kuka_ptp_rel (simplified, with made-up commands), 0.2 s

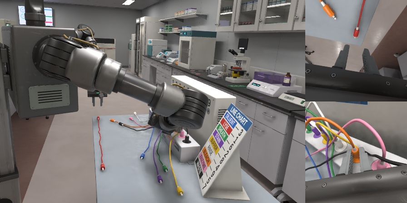R joints 68 34 -110 104 12 -48 -96, 626 -107 93, 81 35 -47, 39 -92 -1, 16. L joints 105 38 -135 127 -78 -22 -114, 426 406 112, 16 41 -90, -93 36 0, 32. Torso joints 813. Base. Camera -116 -952 519, 55 79 -25, 83 -56 5

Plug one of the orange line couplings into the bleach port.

R: PTP_REL {A1 -0.13, A2 -0.03, A3 -0.05, A4 0.00, A5 0.44, A6 -0.18, A7 -0.20}
R: GRIP(0.3)
L: PTP_REL {A1 0.01, A2 -0.01, A3 -0.01, A4 0.07, A5 -0.03, A6 -0.02, A7 0.08}
